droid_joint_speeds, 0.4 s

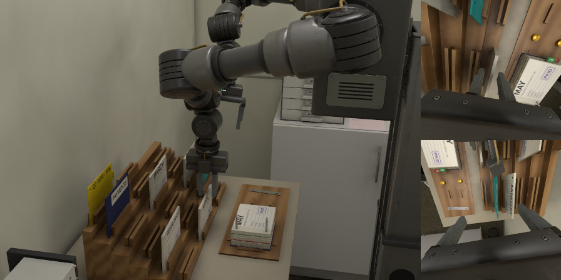R joints 93 33 -115 129 -66 -19 -99, 416 -203 258, 13 8 -99, 97 18 14, 110. L joints 75 -10 -119 81 -62 -11 93, 411 -33 111, 0 0 -100, -100 -1 0, 29. Torso joints 932. Base. Camera 101 1290 830, 21 -90 -38, -98 -22 0

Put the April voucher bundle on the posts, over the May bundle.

[0.00, 0.00, 0.00, 0.00, 0.00, 0.00, 0.00, 0.00, -0.01, -0.01, 0.00, -0.03, 0.00, 0.00, 0.00, 1.00, 0.000, 0.000, 0.000, 0.000]
